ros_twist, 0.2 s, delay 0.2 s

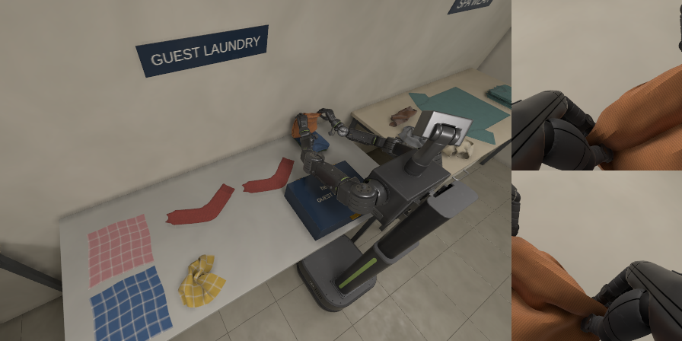R 749 -190 192, 91 22 -35, 34 7 94, 0, tips 14 33 104, 18 46 107, 3 45 107, -10 38 103, -23 40 92. L 769 -54 192, 87 -34 -36, -34 11 -93, 0, tips 14 -32 104, 19 -45 106, 2 -45 107, -10 -39 103, -23 -40 92. Base. Camera -134 838 1116, 54 -34 -77, -49 -87 5

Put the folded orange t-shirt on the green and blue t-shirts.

right_twist: {linear: {x: -0.042, y: 0.002, z: -0.017}, angular: {x: 0.00, y: 0.06, z: 0.05}}
right_gripper: {position: 0.000}
right_thumb: {thumb_x: 0.000, thumb_y: 0.000, thumb_z: 0.000}
right_index: {index_x: 0.000, index_y: 0.000, index_z: 0.000}
right_middle: {middle_x: 0.000, middle_y: 0.000, middle_z: 0.000}
right_ring: {ring_x: 0.000, ring_y: 0.000, ring_z: 0.000}
right_little: {little_x: 0.000, little_y: 0.000, little_z: 0.000}
left_twist: {linear: {x: -0.055, y: 0.003, z: -0.014}, angular: {x: 0.00, y: 0.03, z: 0.04}}
left_gripper: {position: 0.000}
left_thumb: {thumb_x: 0.000, thumb_y: 0.000, thumb_z: 0.000}
left_index: {index_x: 0.000, index_y: 0.000, index_z: 0.000}
left_middle: {middle_x: 0.000, middle_y: 0.000, middle_z: 0.000}
left_ring: {ring_x: 0.000, ring_y: 0.000, ring_z: 0.000}
left_little: {little_x: 0.000, little_y: 0.000, little_z: 0.000}
cmd_vel: {linear: {x: 0.000, y: 0.000}, angular: {z: 0.00}}
